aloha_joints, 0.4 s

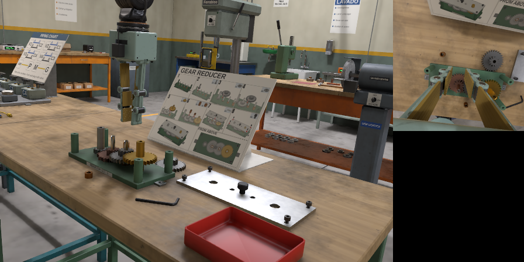R joints 6 27 115 1 37 -7, 692 -63 134, 1 1 -100, 0 -100 -1, 36. Torso joints 81. Base. Camera 37 -883 356, 74 63 -24, 66 -75 7
[0.099, 0.476, 2.005, 0.016, 0.653, -0.115, 0.20, 0.081, 0.000, 0.000, 0.000]

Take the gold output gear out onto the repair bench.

[0.240, 0.448, 2.078, 0.001, 0.612, -0.244, 0.20, 0.081, 0.000, 0.000, 0.000]
